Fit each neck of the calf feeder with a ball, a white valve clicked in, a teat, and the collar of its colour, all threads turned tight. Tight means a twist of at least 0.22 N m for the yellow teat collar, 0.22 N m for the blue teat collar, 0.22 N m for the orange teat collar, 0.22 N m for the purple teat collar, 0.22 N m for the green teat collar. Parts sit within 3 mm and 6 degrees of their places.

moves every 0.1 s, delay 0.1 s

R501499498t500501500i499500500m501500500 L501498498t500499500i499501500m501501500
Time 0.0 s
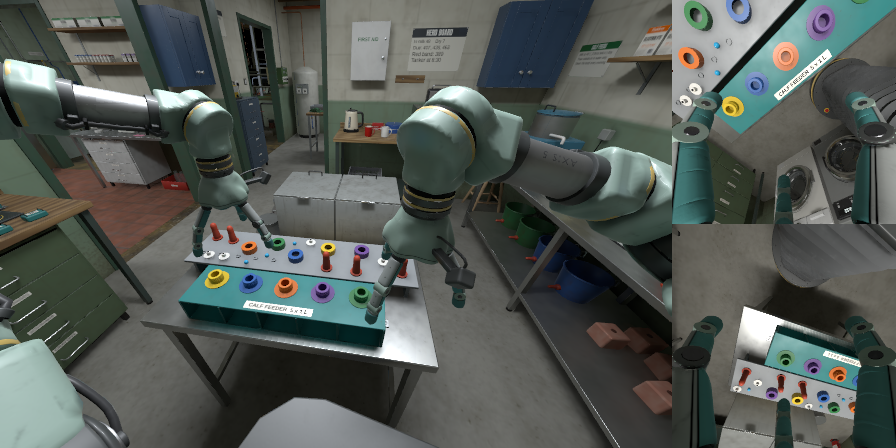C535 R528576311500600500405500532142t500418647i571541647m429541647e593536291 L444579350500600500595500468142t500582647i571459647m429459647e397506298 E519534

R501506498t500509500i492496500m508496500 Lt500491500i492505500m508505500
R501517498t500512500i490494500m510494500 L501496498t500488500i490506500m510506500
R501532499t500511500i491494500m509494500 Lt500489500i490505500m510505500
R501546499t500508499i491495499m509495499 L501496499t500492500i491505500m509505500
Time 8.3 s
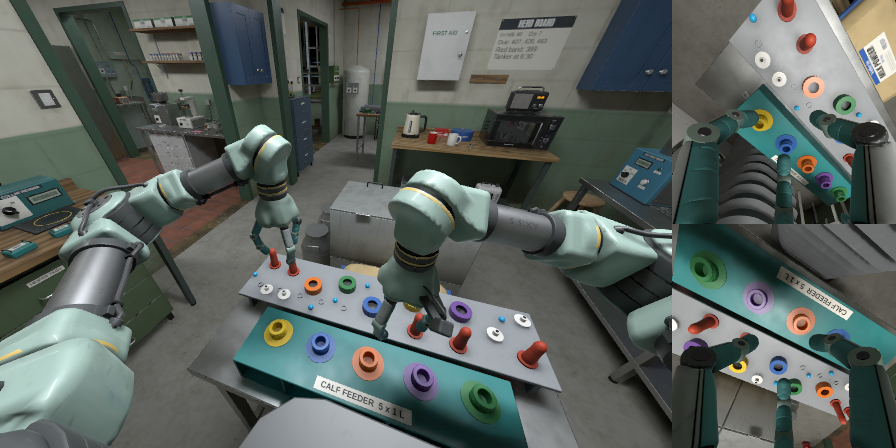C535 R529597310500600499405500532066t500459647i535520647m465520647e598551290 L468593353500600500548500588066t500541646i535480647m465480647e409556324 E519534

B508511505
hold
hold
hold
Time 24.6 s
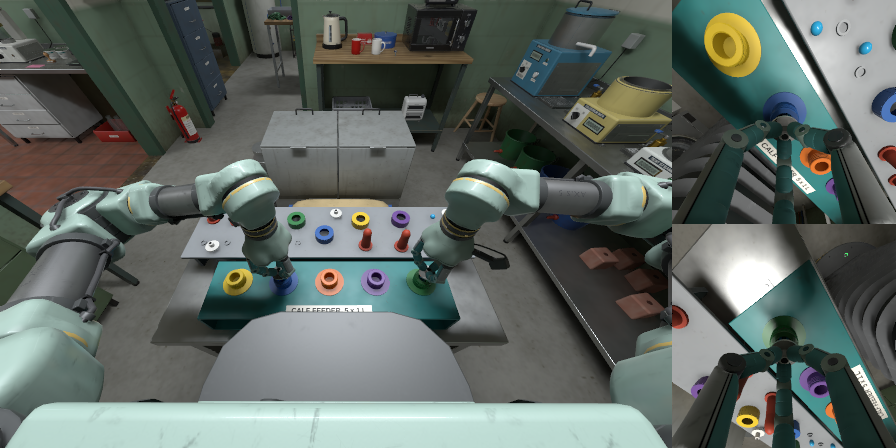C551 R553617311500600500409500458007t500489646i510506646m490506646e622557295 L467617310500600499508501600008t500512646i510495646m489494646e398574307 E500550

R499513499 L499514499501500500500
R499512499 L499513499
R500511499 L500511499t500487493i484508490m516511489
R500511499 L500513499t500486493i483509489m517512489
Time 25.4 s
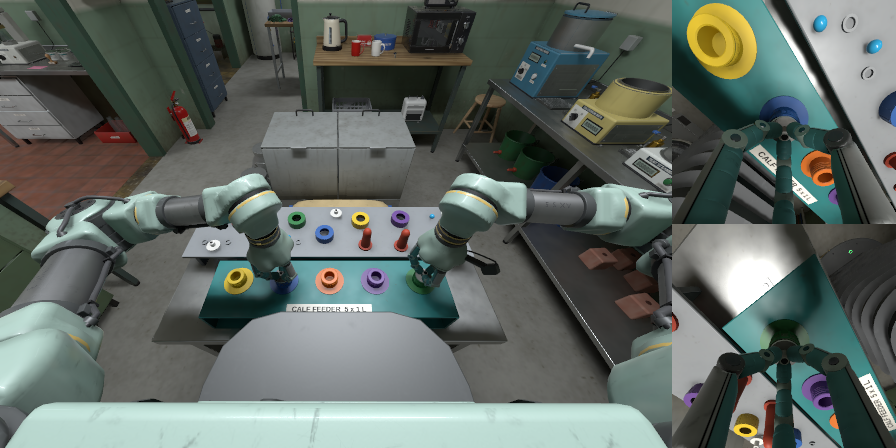C550 R553623312500600501409501458007t500489645i511506645m490506645e621561297 L467623312501600502508498600007t500512646i510495645m490494645e398577308 E500550

hold
hold
R500507499 L499508499
R500500499 L499501499
R500497499 L499498499
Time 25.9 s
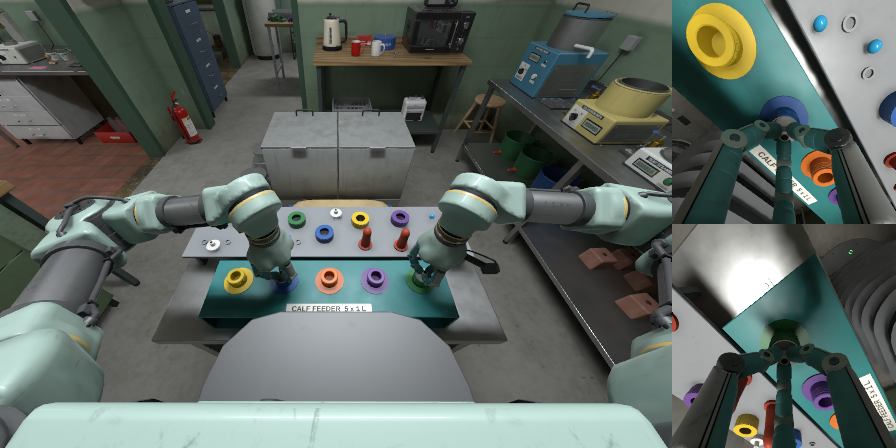C550 R553623312500600501409501458007t500489645i510506645m490506645e621561297 L467623312501600501508499600007t500512645i510495645m490494645e398577308 E500550

R500495499 L499496499
hold
R499495498 L499496498
hold
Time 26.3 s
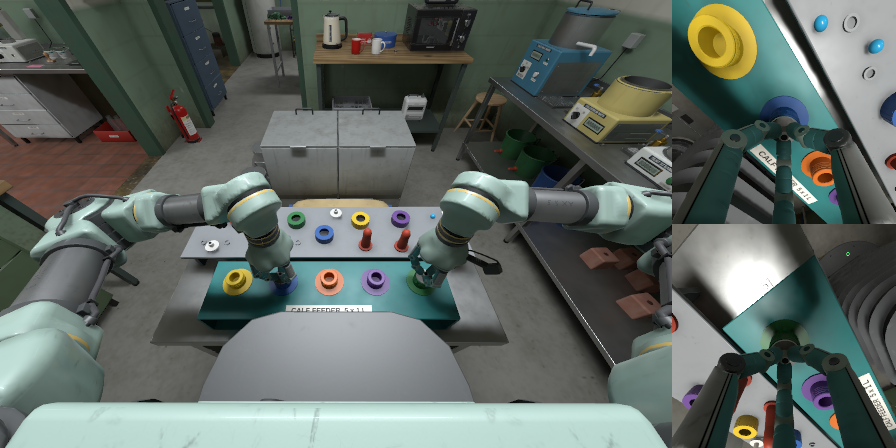C551 R553622311500600500409500458007t500489645i511507646m490506646e621561295 L467622310500600500508500600007t500512645i509494645m489494646e398577306 E500550

hold
R499496499500499500500t500508496i489494494m511494494 L499496499500502500500t500492496i489506494m511507494
R499496499500497500500t500501500i499500500m501500500 L499496499500503500500t500499500i499500500m501500500
R499496499500496500500t500499500i501501500m499501500 L499497499500504500500t500501500i501499500m499499500
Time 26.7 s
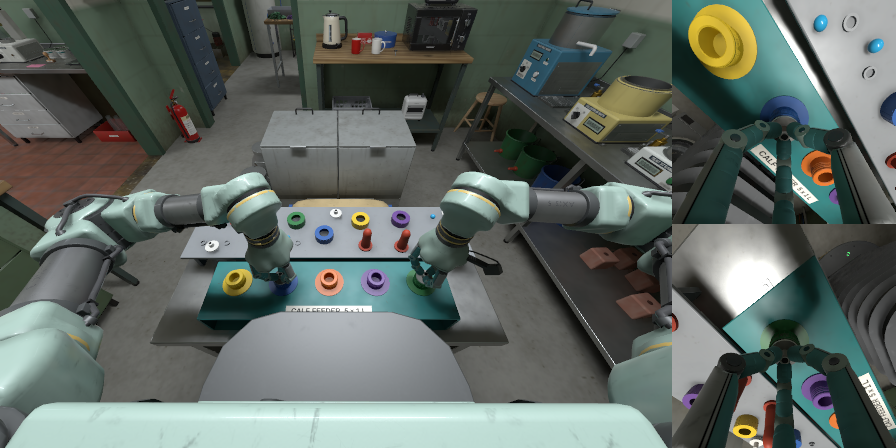C551 R553622310500600500410500457008t500489646i511507646m490506646e621561295 L467622310500600500510500600008t500512646i510494646m489493646e398576306 E500550

R499496499500496500500t500498499i502501499m498501499 L499496499500503500500t500502499i502499499m498499499
R499490499500496500500t500497499i503501499m497502499 L499492499500503500500t500503499i503499499m497499499
R501485501500495500500t500491500i507504500m493504500 L499487500500503500500t500508500i508496500m493496500
R506483514500493500500t500487501i510506501m489506501 L493484508500503500500t500512501i511494501m490494500
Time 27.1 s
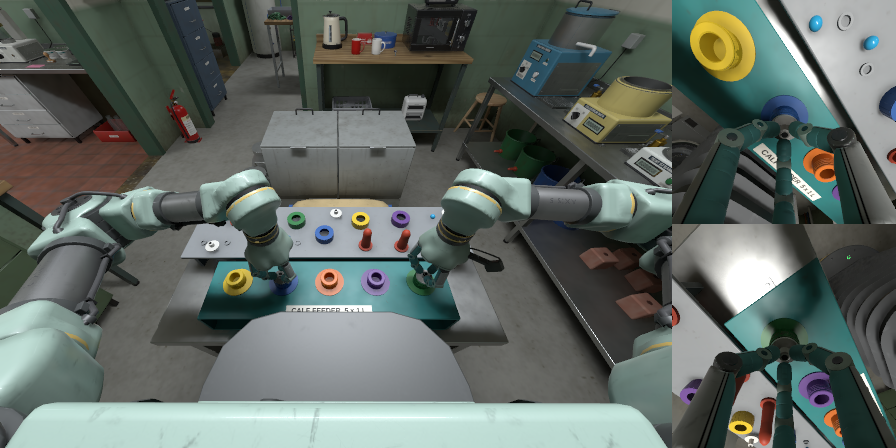C551 R553621311500600500411500454013t500486646i513508646m488508646e621560295 L467621310500600500513500599013t500515645i512493645m487492646e398575307 E500550

R513486529500492500500e503483498 L486485519500504500500
R519490544500492500500 L477489532500504500500m495497500
R523495554500491500500t500498500 L471495540500504500500t500502500i503498500e480489488
R525498560500491500500t500499500i501500500 L468502544500504500500i502499500e480493487
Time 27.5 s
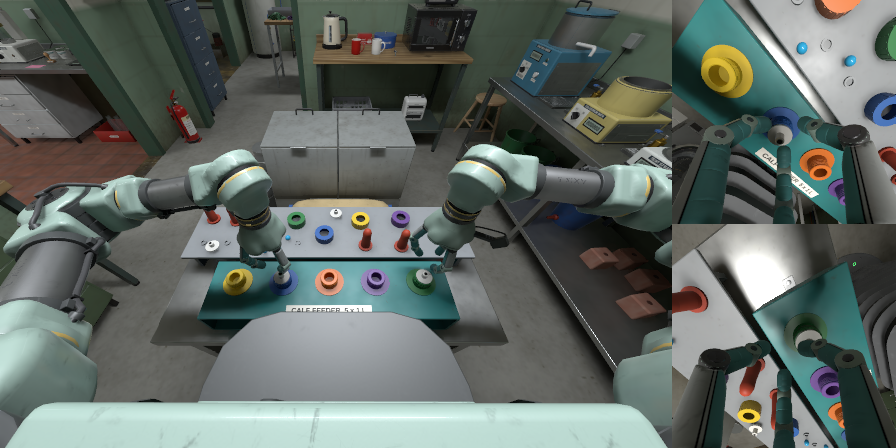C551 R558616321500600500416500445037t500474647i523514647m477513647e622555294 L462616317500600500518500598036t500527646i522487646m477487646e395570306 E500550

R526499562501491500500m499500500 L468508544501504500500e485497489
R527499562501491500500 L472515538501504500500
R527500562501491500500 L478519530501504500500
R527502561501491499500 L485519518500504501500
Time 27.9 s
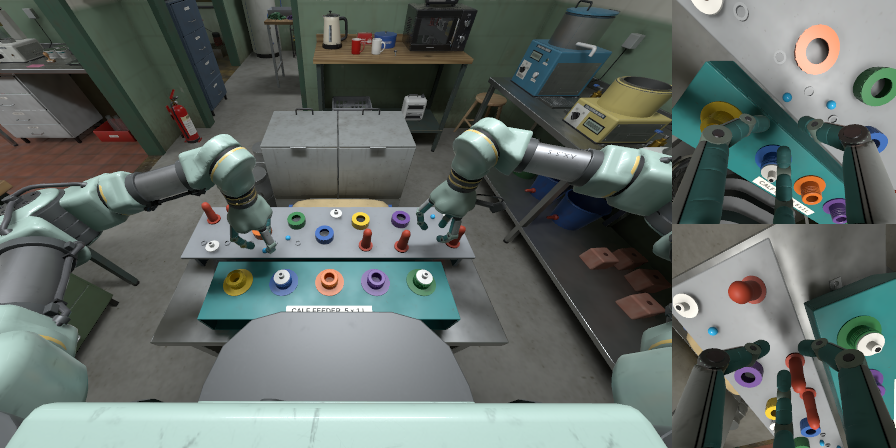C551 R565616340499600499422499438038t500473647i523514647m476514647e621552296 L453619330500600500522500598038t500527646i524486646m477486646e389569301 E500550

R526506559501490499500 L492517509
R523512552501490499500 L497510503501502500500
R519517543501491500500 L499505500
R513520528501492500500
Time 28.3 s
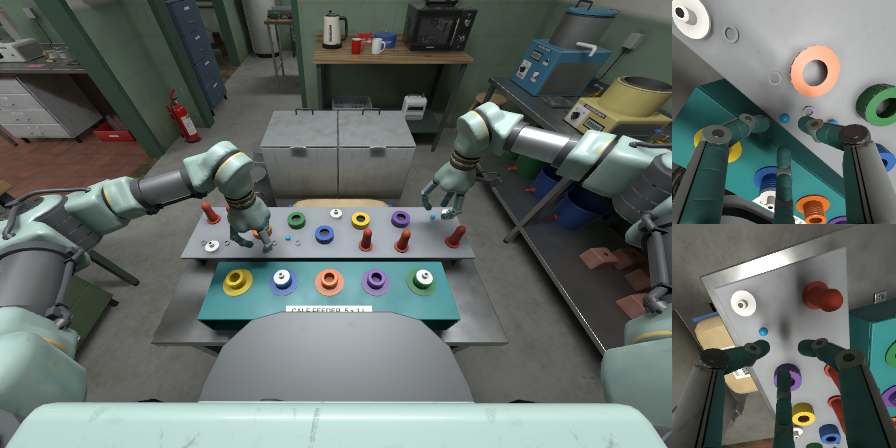C551 R575619362500600499430499428038t500473647i523513647m476514647e614552302 L449625335500600500526500597038t500527646i524486646m477486646e388571300 E500550

R507518515501494500500
R503512505501496500500
hold
hold
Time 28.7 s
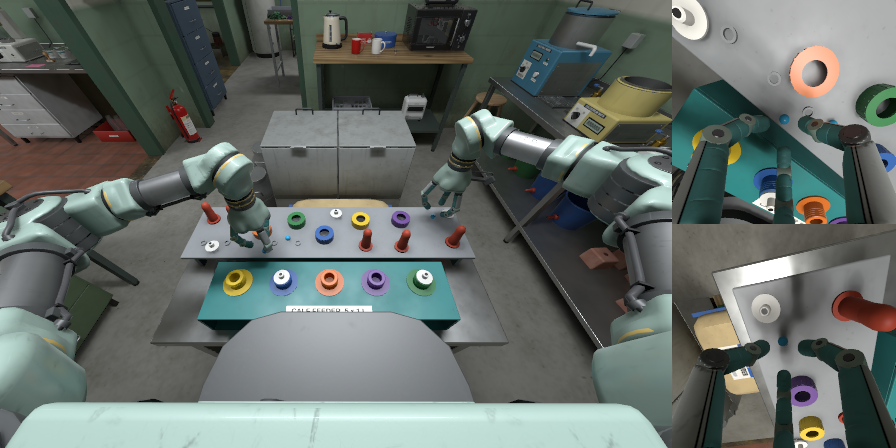C551 R577625368499600499435499424038t500473647i523513647m476514647e610555306 L449625335500600500526500597038t500527646i524486646m477486646e388571300 E500550

hold
hold
R499507499t500505500i496497500m505497500 L500507500t500496500i496502500m503502500
R499516499 L500516500
R499521499t500505500i495497500m505497500 L500521499t500496500i496502500m503502500
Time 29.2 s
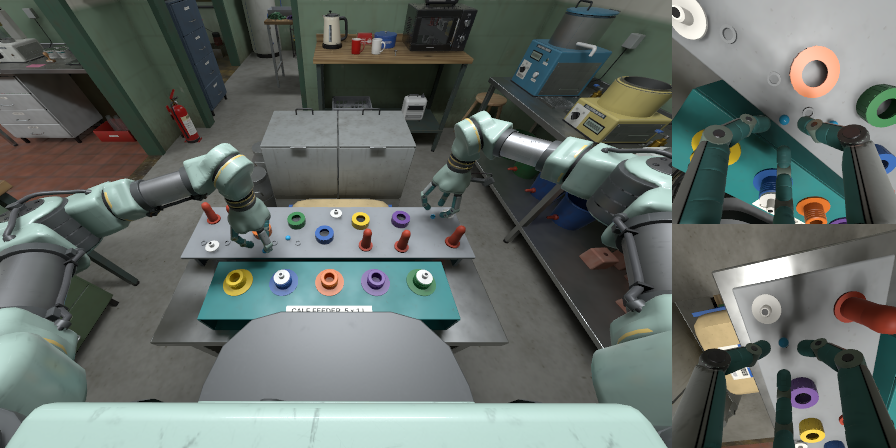C551 R577626368500600500436500424034t500475647i522512647m478512647e610556306 L449627335500600500526500597035t500525646i522487646m478487646e388571300 E500550

R500520499t500505500i495498500m505497500 L501520499t500496500i496502500m503502500
R500515499t500505500i495498500m505497500 L501515499t500496500i496502500m503502500
R500511499t500505500i495497500m505497500 L500511499t500496500i496502500m503502500
R499506499500498500500t500505500i495497500m505497500 L500506499500499500500t500496500i496502500m504502500
